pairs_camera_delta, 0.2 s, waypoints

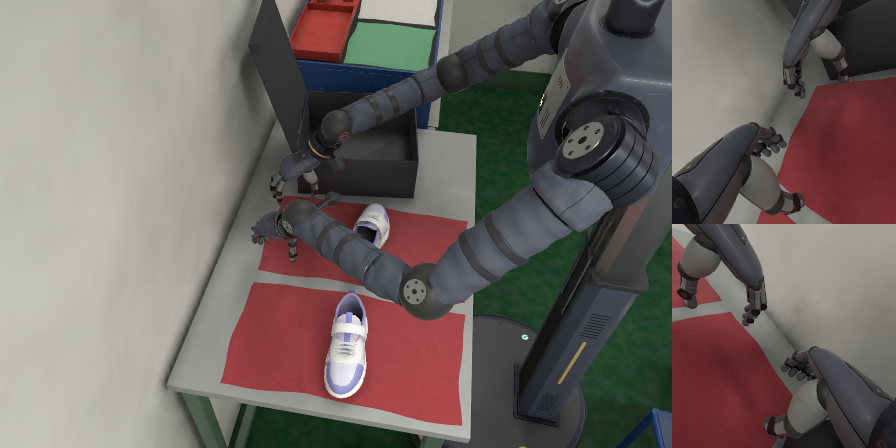R -98 -69 1415, -1 68 73, -98 13 -14, 69, tips 15 5 125, 21 89 126, 4 89 125, -13 90 121, -27 91 108. L -128 51 1306, -1 67 74, 65 57 -50, 69, tips 15 -5 124, 21 -89 126, 4 -89 125, -13 -90 122, -27 -90 109. Base. Camera 1055, 0 -68 -74

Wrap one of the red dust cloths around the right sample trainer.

R: position x=-2 y=+4 z=+4 rotation rx=-0.4 ry=+0.3 rz=+0.2 grip=-1 thumb thumb_x=+0 thumb_y=+0 thumb_z=+0 index index_x=-1 index_y=+0 index_z=+0 middle middle_x=+0 middle_y=-1 middle_z=+0 ring ring_x=+0 ring_y=+0 ring_z=+0 little little_x=+0 little_y=+1 little_z=+0 | L: position x=+0 y=+4 z=+3 grip=+1 thumb thumb_x=+0 thumb_y=+1 thumb_z=+1 index index_x=+0 index_y=+0 index_z=+0 middle middle_x=+0 middle_y=+0 middle_z=+0 ring ring_x=+0 ring_y=+0 ring_z=+0 little little_x=+0 little_y=-2 little_z=-1 | base forward=+0 left=+0 turn_left=+0.0
